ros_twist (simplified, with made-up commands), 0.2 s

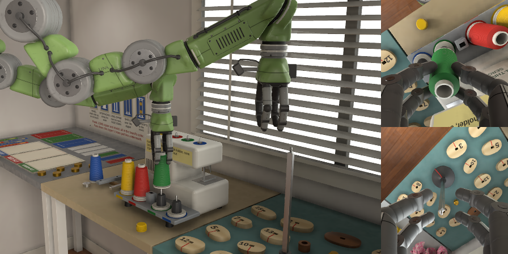R 463 -588 391, 0 0 -100, 66 75 0, 30, tips 19 -23 147, 18 23 146, -18 23 146, -18 -23 146. L 495 -155 202, 0 0 -100, 51 86 0, 17, tips 18 16 146, 18 -17 146, -18 -19 146, -18 18 146. Base. Camera -361 -1198 606, 67 71 -22, 73 -68 1

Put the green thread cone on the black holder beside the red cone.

right_twist: {linear: {x: 0.000, y: 0.000, z: 0.000}, angular: {x: 0.00, y: 0.00, z: 0.00}}
right_gripper: {position: 0.030}
right_thumb: {thumb_x: 0.000, thumb_y: 0.000, thumb_z: 0.000}
right_index: {index_x: 0.000, index_y: 0.000, index_z: 0.000}
right_middle: {middle_x: 0.000, middle_y: 0.000, middle_z: 0.000}
right_ring: {ring_x: 0.000, ring_y: 0.000, ring_z: 0.000}
left_twist: {linear: {x: -0.003, y: 0.009, z: -0.006}, angular: {x: 0.00, y: 0.00, z: 0.00}}
left_gripper: {position: 0.002}
left_thumb: {thumb_x: 0.000, thumb_y: 0.000, thumb_z: 0.000}
left_index: {index_x: 0.000, index_y: 0.000, index_z: 0.000}
left_middle: {middle_x: 0.000, middle_y: 0.000, middle_z: 0.000}
left_ring: {ring_x: 0.000, ring_y: 0.000, ring_z: 0.000}
cmd_vel: {linear: {x: 0.000, y: 0.000}, angular: {z: 0.00}}
